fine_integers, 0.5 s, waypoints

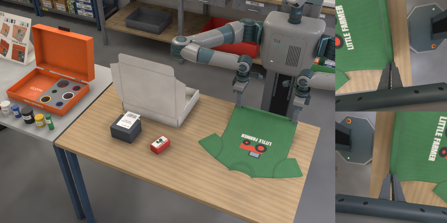R 425 -142 868, 1 0 -100, 100 0 1, 6. L 424 148 868, 1 -1 -100, -100 0 -1, 4. Base. Camera 1947 244 2183, -66 -36 -66, -45 89 -3
42540,-14236,86778,22135,22197,199,582,42405,14831,86827,-22174,22157,-224,376,0,0,0

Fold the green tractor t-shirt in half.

42830,-14261,95346,21789,21844,893,704,42712,14921,95416,-21800,21800,-919,0,-2,-14,-3
